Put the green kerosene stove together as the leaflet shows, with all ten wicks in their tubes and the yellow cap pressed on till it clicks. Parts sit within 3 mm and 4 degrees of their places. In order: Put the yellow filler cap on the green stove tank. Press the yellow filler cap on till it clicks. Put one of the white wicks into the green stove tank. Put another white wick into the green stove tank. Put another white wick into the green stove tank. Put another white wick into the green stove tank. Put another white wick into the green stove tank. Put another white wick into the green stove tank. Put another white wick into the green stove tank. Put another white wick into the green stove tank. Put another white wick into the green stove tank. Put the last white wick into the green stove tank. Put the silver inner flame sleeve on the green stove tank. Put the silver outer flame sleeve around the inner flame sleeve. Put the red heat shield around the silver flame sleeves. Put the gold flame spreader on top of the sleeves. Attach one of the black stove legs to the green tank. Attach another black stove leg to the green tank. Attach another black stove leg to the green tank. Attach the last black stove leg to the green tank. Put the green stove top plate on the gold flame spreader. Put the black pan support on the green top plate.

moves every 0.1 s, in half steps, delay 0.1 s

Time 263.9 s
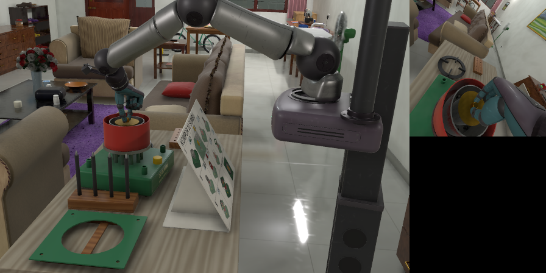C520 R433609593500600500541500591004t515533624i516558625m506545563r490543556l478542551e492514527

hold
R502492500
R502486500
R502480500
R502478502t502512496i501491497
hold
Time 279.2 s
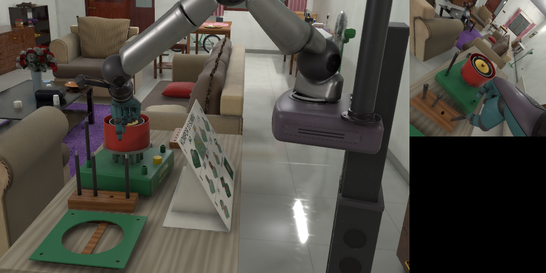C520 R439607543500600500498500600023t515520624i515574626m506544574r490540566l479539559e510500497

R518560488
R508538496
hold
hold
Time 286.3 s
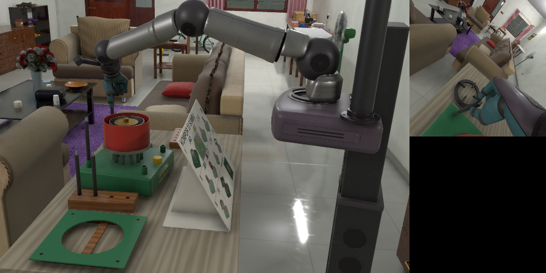C520 R415605622500600502500498600002t517533624i517554626m506545563r490543555l478542551e489523549

R502508500502500498500
R500518500
R500526498
R500526500
R502520500
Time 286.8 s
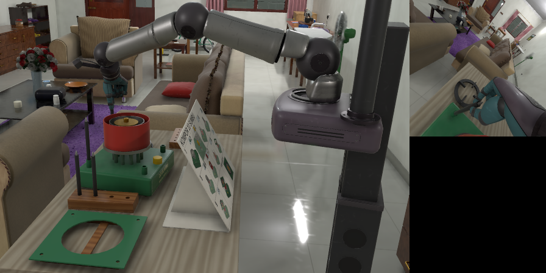C520 R415608622501600503500497600002t517533624i517554626m506545563r490543555l478542551e488526549

hold
hold
hold
hold
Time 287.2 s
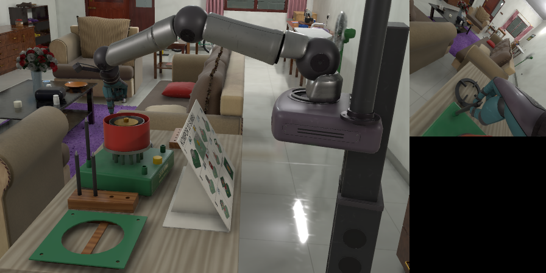C520 R415610622501600503500497600002t517533624i517554626m506545563r490543555l478542551e488527549

Rt500507498i500494498
Rt500499500i500499500
Rt500498500i500502500
Rt500496500i500504500
Rt500490500i499513499m500500502r500499502l500499501
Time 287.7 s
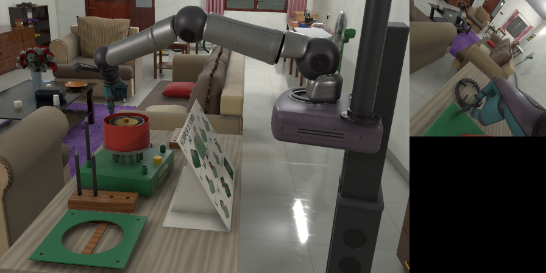C520 R415610622501600503500497600005t517531625i517556626m506545563r490543555l478542551e488527549

Rt499485500i499519499m500501504r500496503l501498505
Rt499492500i499514499m500500505r500499505l500499503
Ri499506500m500498508r500499504l501498505
Rt499501500m500498507r500500506l501499504
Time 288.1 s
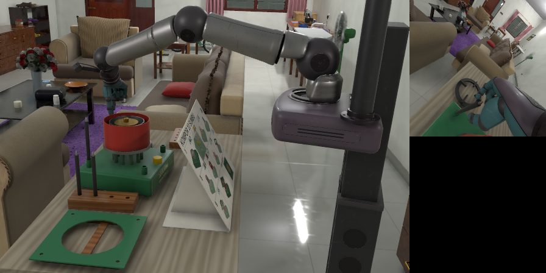C520 R415610622501600503500497600025t516519625i516573625m506546567r490540559l478540554e488527549

hold
Rm500500502r500500504
Rl500500501
R502490500l500500501
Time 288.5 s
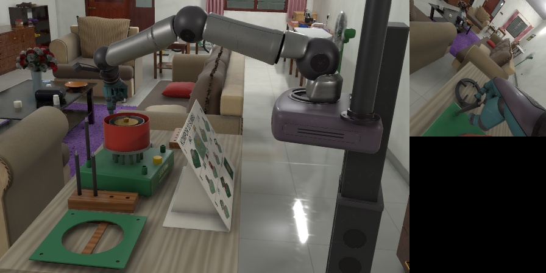C520 R415610622501600503500497600024t515520625i515574626m506543573r490540565l479539558e488527549

R504474500
R504450500
R504428498
R504422482
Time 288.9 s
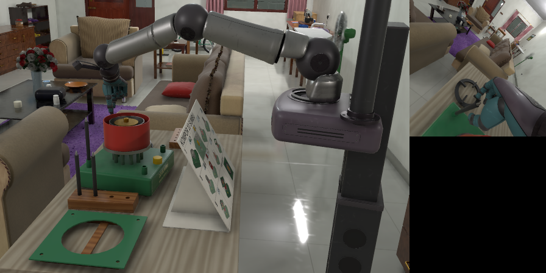C520 R415606621501600503500497600024t515520625i515574626m506543574r490540566l479539559e489523548

R502434458
R502460424
R502488394
R502506372498500500500
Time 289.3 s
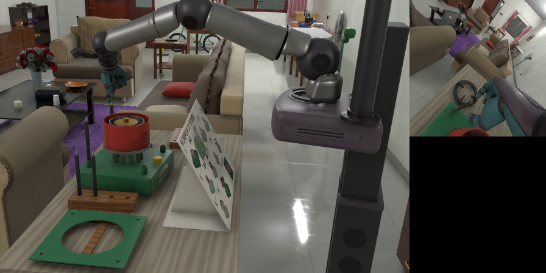C520 R415597615501600503500497600024t515520625i515574626m506543574r490540566l479539559e491516541

R502516362498498500500
R504522358
R504524356498498500500
R504524356
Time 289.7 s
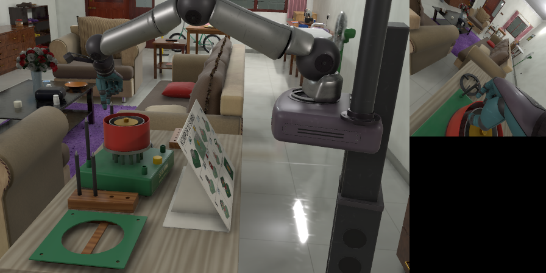C520 R415600593500600502500498600024t515520625i515574626m506543574r490540566l479539559e492513527

R502524356
R502524356498498500500
R502524356
R504524358
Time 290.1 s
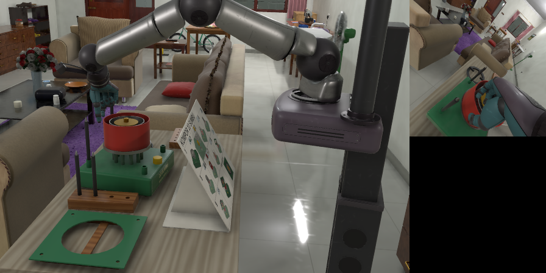C520 R415604571500600502499498600024t515520625i515574626m506543574r490540566l479539559e495513515

R504522362498498500500
R504526376
R504536400
R504546430498500500500
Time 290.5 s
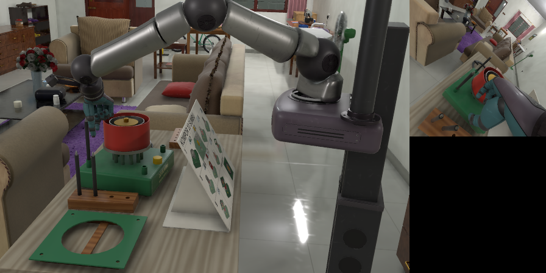C520 R416607550500600501498499600024t515520625i515573626m506543574r490540566l479539559e497516505

R504550460
R502540482
hold
R502510500
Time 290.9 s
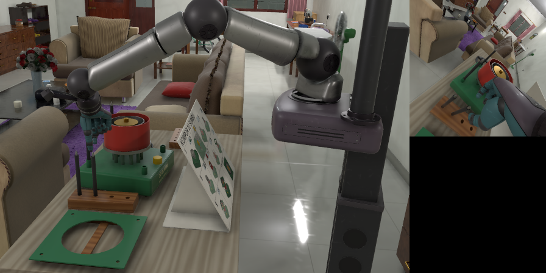C520 R416615543501600501498499600024t515520625i515573626m506543574r490540566l479539559e496520503

hold
hold
hold
R502512502498500502500t500506500i500494500
